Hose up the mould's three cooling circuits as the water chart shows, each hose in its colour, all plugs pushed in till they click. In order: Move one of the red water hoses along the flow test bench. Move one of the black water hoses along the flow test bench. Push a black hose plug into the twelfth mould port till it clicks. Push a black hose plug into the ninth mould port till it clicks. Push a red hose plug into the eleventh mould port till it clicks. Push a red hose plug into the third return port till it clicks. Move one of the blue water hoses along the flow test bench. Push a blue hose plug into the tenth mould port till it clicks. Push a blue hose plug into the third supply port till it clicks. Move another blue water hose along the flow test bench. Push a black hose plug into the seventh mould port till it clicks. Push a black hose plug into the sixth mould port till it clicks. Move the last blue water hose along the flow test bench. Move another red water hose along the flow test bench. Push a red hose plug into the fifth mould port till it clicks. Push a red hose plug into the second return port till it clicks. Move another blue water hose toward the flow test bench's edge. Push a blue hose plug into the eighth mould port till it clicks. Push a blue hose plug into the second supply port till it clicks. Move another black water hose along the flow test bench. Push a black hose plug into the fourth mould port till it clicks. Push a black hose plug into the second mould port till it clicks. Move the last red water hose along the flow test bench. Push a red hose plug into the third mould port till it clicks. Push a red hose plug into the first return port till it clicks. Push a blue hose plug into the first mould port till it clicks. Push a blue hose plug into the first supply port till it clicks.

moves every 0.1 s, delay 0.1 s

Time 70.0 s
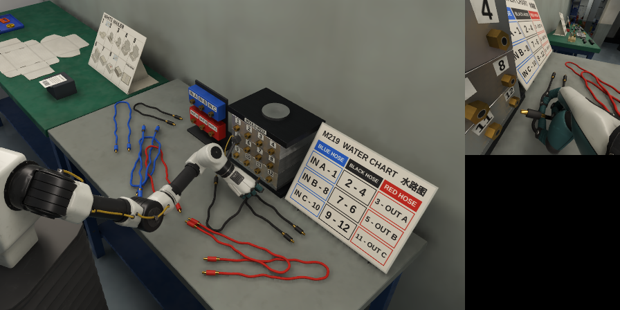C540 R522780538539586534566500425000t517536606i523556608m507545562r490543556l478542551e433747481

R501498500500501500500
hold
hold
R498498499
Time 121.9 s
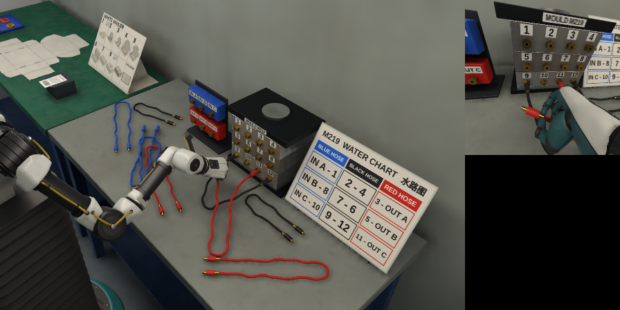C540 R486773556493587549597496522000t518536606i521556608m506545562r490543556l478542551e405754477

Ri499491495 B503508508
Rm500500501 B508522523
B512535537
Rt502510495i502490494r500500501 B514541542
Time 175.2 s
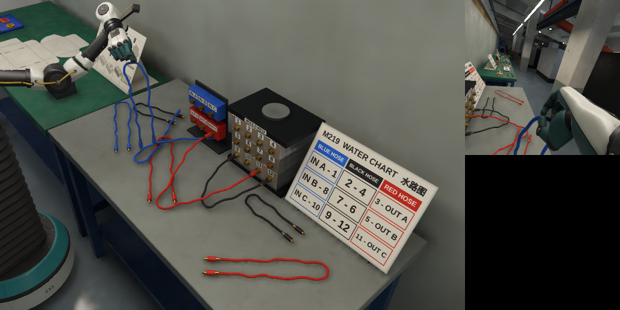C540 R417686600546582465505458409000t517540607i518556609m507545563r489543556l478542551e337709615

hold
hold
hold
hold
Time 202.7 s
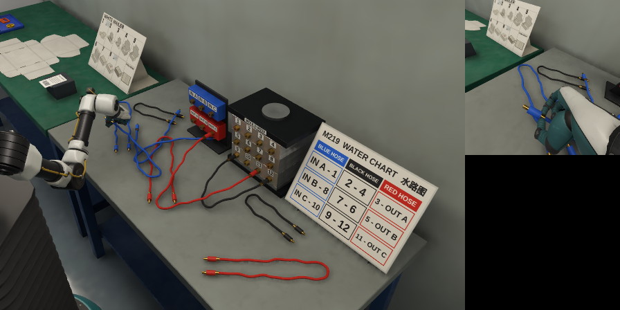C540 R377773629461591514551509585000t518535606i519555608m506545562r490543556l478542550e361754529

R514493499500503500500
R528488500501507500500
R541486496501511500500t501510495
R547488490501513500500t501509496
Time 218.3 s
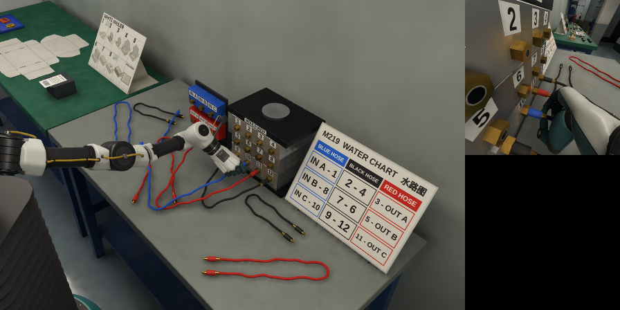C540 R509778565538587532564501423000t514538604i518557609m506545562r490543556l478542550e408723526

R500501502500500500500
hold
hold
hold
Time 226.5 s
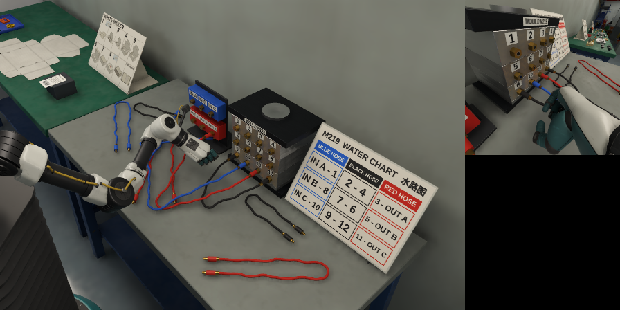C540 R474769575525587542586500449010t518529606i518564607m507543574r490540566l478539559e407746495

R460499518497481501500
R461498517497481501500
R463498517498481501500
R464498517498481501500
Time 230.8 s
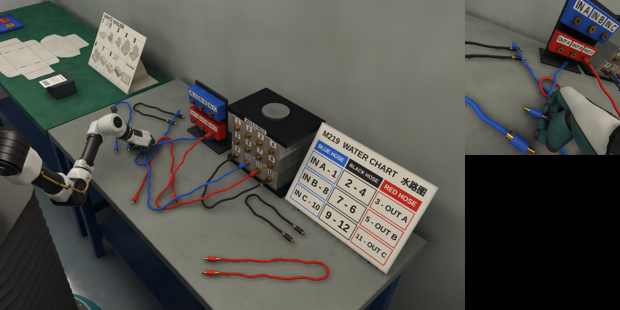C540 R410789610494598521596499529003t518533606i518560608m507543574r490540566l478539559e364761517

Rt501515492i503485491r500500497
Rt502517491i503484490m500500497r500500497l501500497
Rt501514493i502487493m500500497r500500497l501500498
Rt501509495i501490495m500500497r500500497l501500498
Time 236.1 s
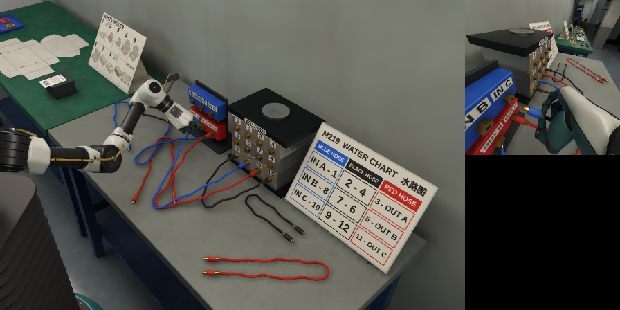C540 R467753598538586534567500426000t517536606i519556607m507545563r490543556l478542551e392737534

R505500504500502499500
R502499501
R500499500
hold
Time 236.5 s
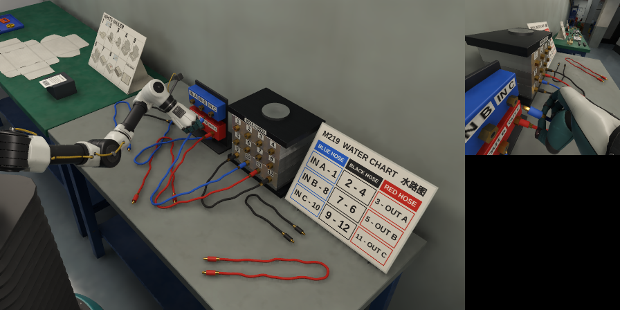C540 R469754600539586534566500425000t517535606i519556607m507545563r490543556l478542551e392735536

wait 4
R498497499
hold
hold
hold
R503499501
R507500502501501500500
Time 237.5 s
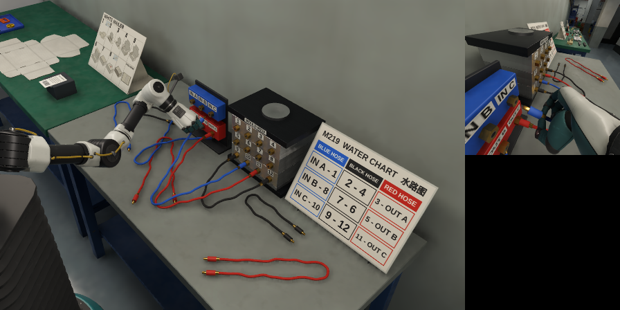C540 R469754600539586534566500425000t517535606i519556607m507545563r490543556l478542551e392734537

R507498503
R505497503
R502496502
hold
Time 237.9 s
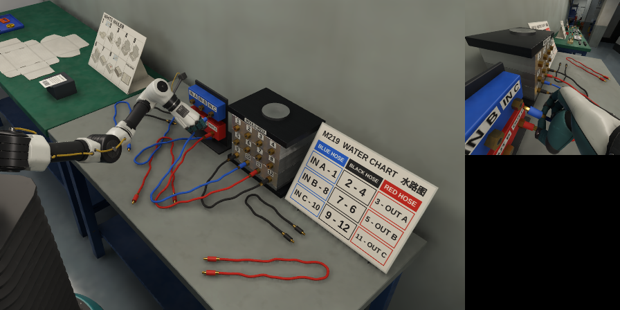C540 R472754602539585534565500424000t517535606i519556607m507545563r490543556l478542551e392731539

hold
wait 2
R500497499
R501497500
R502496501
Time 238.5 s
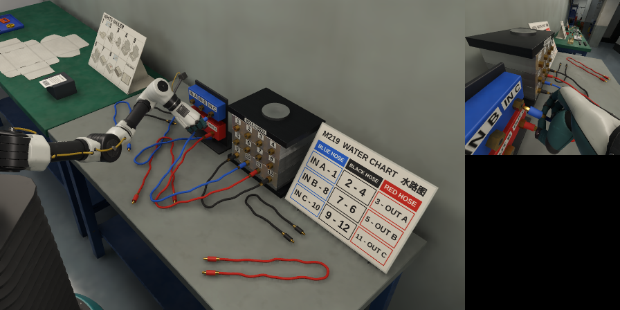C540 R472754602539585534565500424000t517535606i519556607m507545563r490543556l478542551e392730539

R502496502
R502496502t501509495i502491495
R501497502t501509496i502492496
R501496501t502510495i502490495
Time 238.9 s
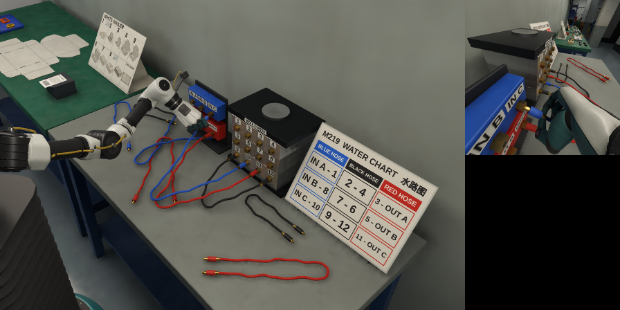C540 R473754603539586534565500424000t517536606i519556607m507545563r490543556l478542551e392728541

R501496501t503512494i502488494
R500493501t503514492i502487492
R499490501t503516491i503486491
R499488501t503517490i503484490
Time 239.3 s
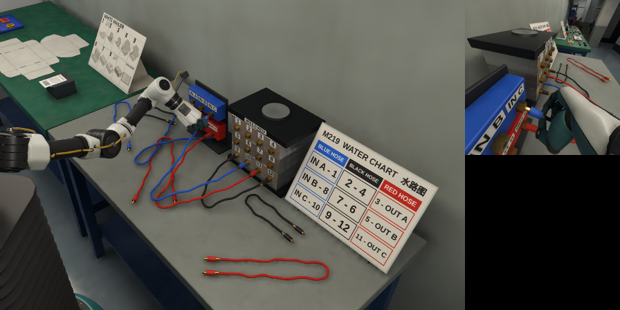C540 R473753603539586534565500424000t516536606i519556607m507545563r490543556l478542551e392728541

R499487501t504518489i504483489
R499486502
R499486503
hold
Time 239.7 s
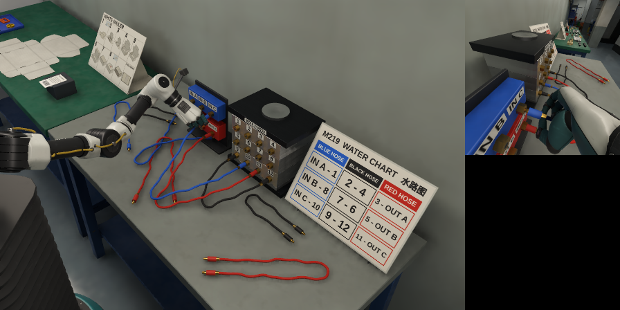C540 R473750603539586534565500424000t516536606i518556608m507545563r490543556l478542551e392727542

hold
hold
R499492502
R499490503
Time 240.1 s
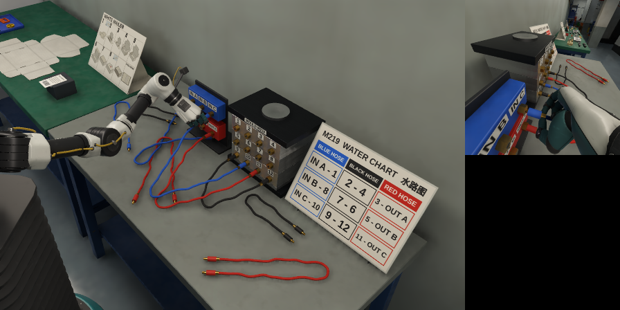C540 R473749603539586533565500424000t516536606i518557608m507545563r490543556l478542551e392726542

R500490506
R502492508
R504492511
R506492513
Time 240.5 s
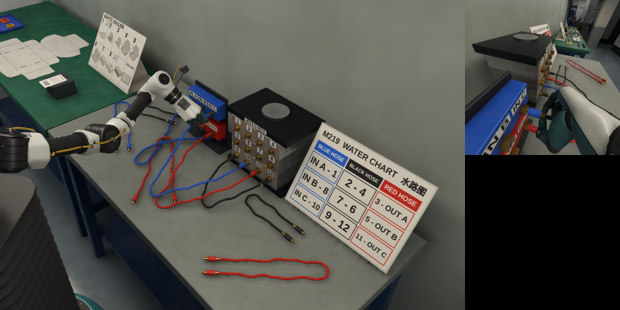C540 R473749604539586532564500423000t516537606i518557609m507545563r490543556l478542551e392723544

R507492514
R506492513
R500500501500500500500
hold
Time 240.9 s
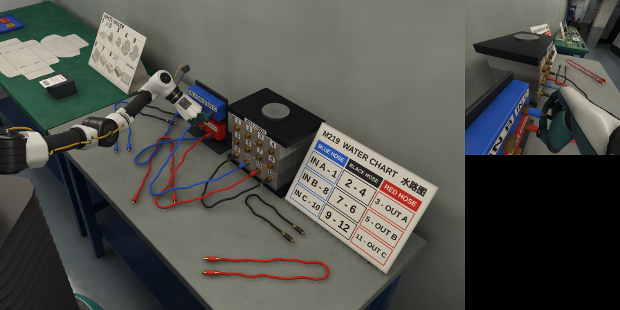C540 R474749605539586533564500423000t516538606i518558609m507545563r490543556l478542551e392721546

R500499502
hold
hold
R499496502
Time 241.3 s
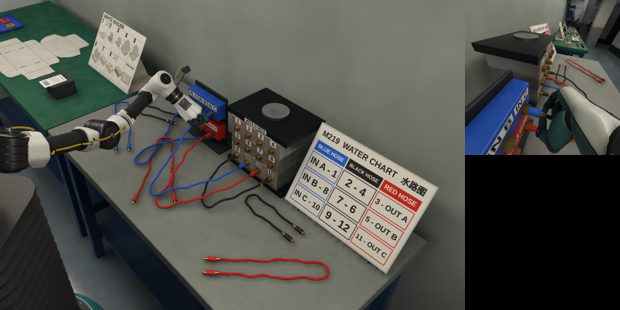C540 R474750605539587531563500423000t517538606i518557608m507545563r490543556l478542551e392722546

hold
Rt502511494i502488492m500499503r500499502l500499501
Rt501498499i500500498m500498507r500499503l501499502
Rt500490501i498508500m499499507r500498508l501498507
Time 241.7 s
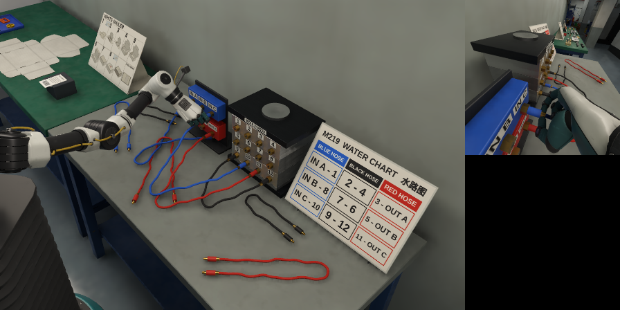C540 R473750604539587531563500422000t519537606i523558608m507544566r490542557l478541552e392722545

Rt498491500i494511500m499499508r500499506
Rt499491501i497510500m499500508
Ri498505500m500500505r500500503l500500502
Rt500498501i499500500m500501504
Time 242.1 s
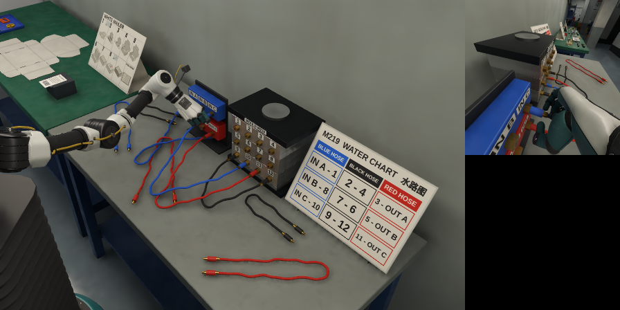C540 R474749606539587532564500423015t517526606i517569608m506543574r490541564l479540558e392721546

Ri500498500
Rr500499501l500499501
R498497497
R492489496
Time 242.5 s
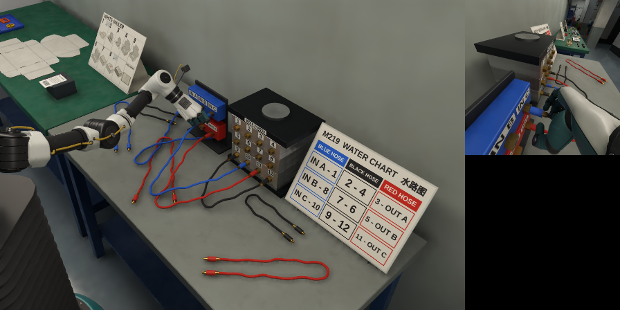C540 R473749606539586532564500423015t517526607i517568608m506543575r490540566l478539560e392722545

R484482495500499500500
R471482499500497500500m500500499
R459490502499495501500
R452501507499493501500
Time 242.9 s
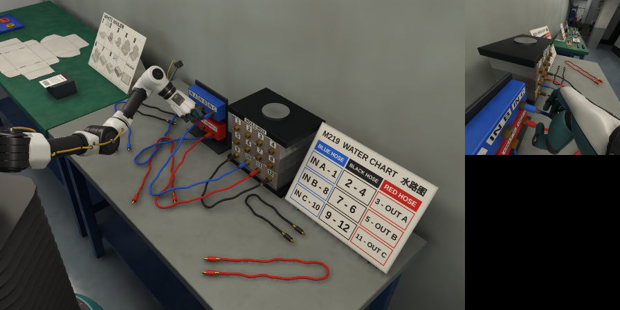C540 R463743605537587533567500426015t517526607i517568608m506543575r490540566l478539560e388729543

R452509509499493501500m500500499
R452514510498492502500
R453514510498492502500
R454514510499492501500
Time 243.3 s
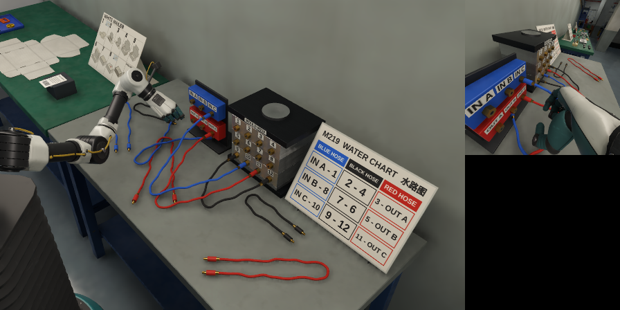C540 R443749610531588535575500434015t517526607i517568608m506543574r490540566l478539560e378738542

R453515510499492501500
R453515510499492501500
R453515511499493501500
R454514510499494501500
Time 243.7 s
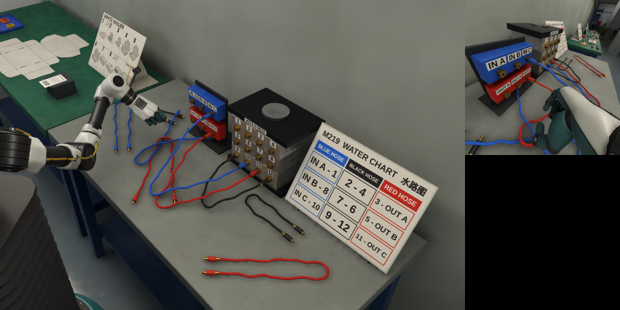C540 R423756615526589537582500442015t517526607i517568608m506543574r490540566l478539560e366744542

R456513510499495501500
R460512509
R466510507500498500500
R481505503
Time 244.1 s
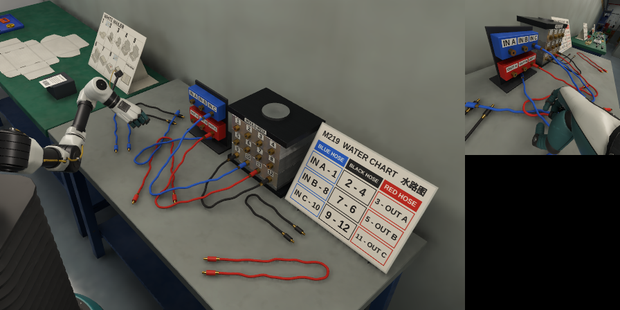C540 R407762619524590537585500447015t517526607i517568608m506543574r490540566l478539560e354745542

R493501500
hold
hold
hold
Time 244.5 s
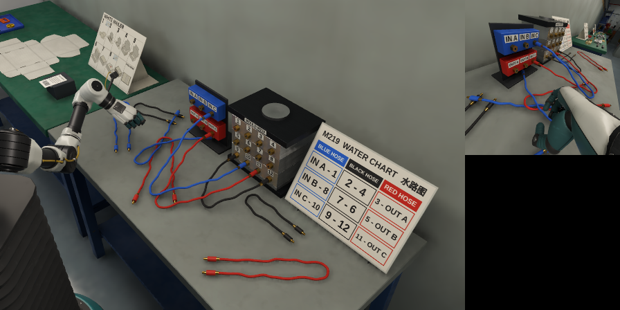C540 R405762619523590537585500447015t517526607i517568608m506543574r490540566l478539560e353746542

hold
B501501499
B505504498
B512509497
B519513496
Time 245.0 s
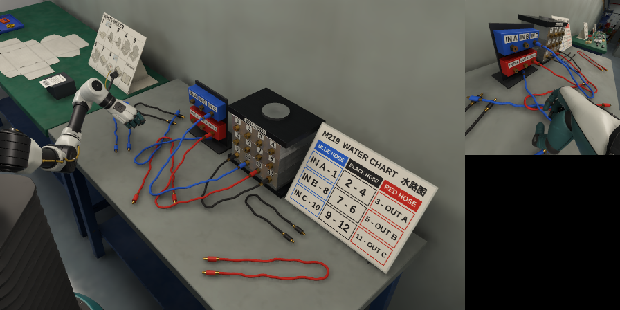C540 R405762621523590538585500447015t517526607i517568608m506543574r490540566l478539560e352746544

B525517494
B531521492
B536525491
B540527490
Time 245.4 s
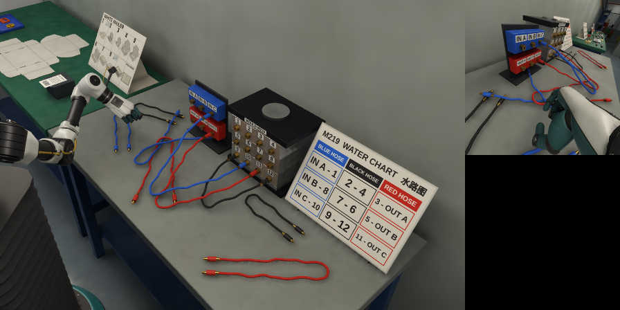C540 R400762632524590537583500445015t517526607i517568608m506543574r490540566l478539560e346745556

B544529489
B547531488
B548533488
B549534488
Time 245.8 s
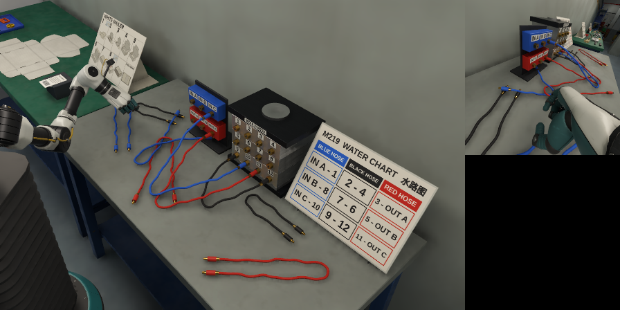C540 R394762650526590536581500442015t517526607i517568608m506543574r490540566l478539560e337745575

B549533488
B549532488
B546531488
B545531488
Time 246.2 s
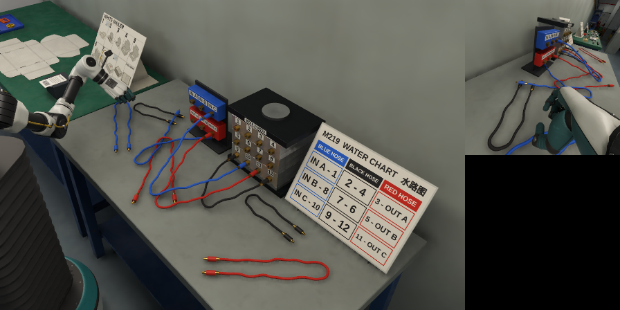C540 R388762668527590535579500439015t517526607i517568608m506543574r490540566l478539560e329746595

B541528489
B536524491
B531521493
B525518494
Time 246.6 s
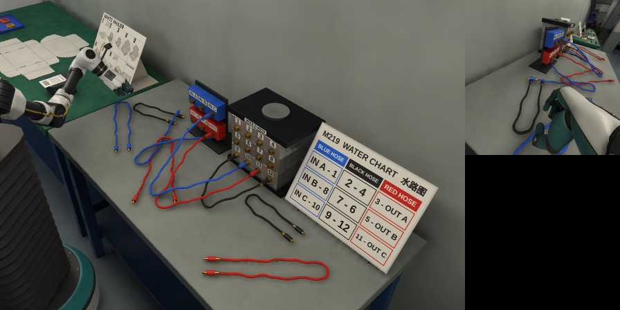C540 R384762683528590534578500437015t517526607i517568608m506543574r490540566l478539560e323746611

B520514495
B514509496
B507505498
hold
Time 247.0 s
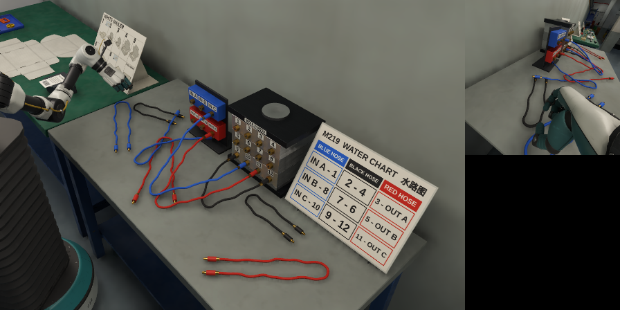C540 R383762688528590534577500436015t517526607i517568608m506543574r490540566l478539560e321746618

hold
hold
hold
hold
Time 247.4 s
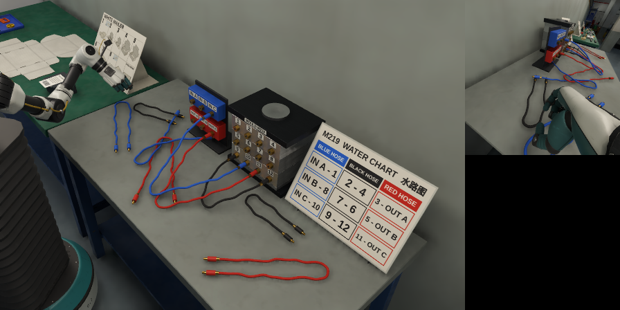C540 R383762688528590534577500436015t517526607i517568608m506543574r490540566l478539560e321746618

hold
hold
hold
R503511502t500501500
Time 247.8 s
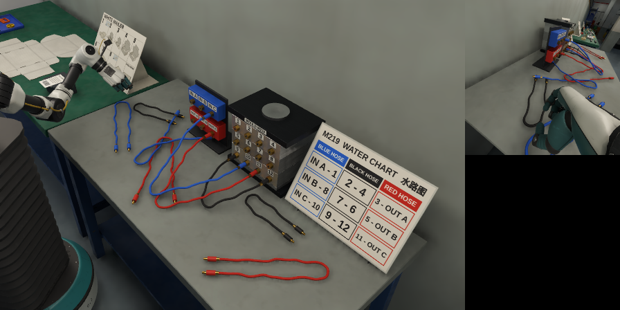C540 R382762688528590534577500436015t517526607i517568608m506543574r490540566l478539560e321746618

R508524507t500504499i500496499m500500499r500500499l501501499
R510531509t500503499i500497500m501500500r499500500
R510530508t500504498i500496498m500500499r500500499l500500499
R509529507t500501500i500499500m500500501r500500501l500500501
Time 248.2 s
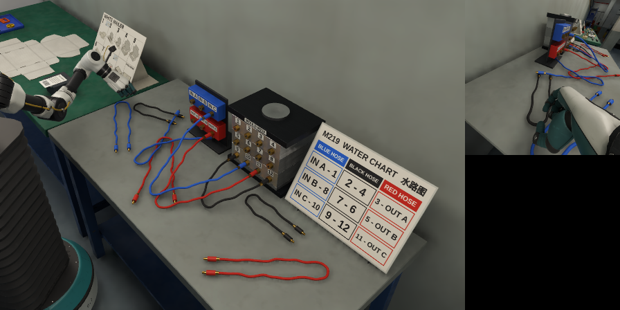C540 R387775691528590533577500436010t517529606i518564607m507543574r490540566l479539559e323745618

R508528506t500502499i500497499m500500499r500500499l500500499
R505528505t500498501i500501501m500500501r500500501l500500501
R503526503500501500500t500499501
R501519501
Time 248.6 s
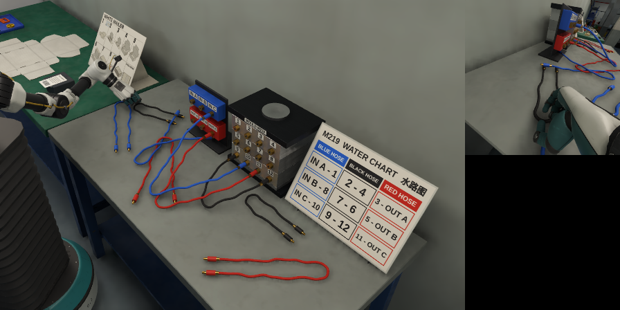C540 R389787694528590533576500435009t517530606i518564607m506543574r490540566l478539560e325742620

R500511500
R499505498
hold
hold
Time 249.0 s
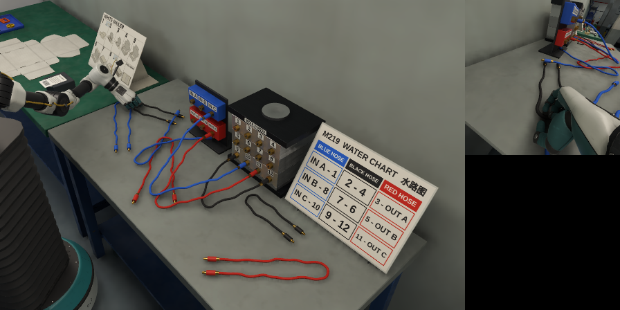C540 R390790694529590533576500435010t517530607i518565608m506543574r490540566l478539560e325741621

Rr500501500
Rt500505500i500495500
R498500499
R498499499i500495500
Ri500495500
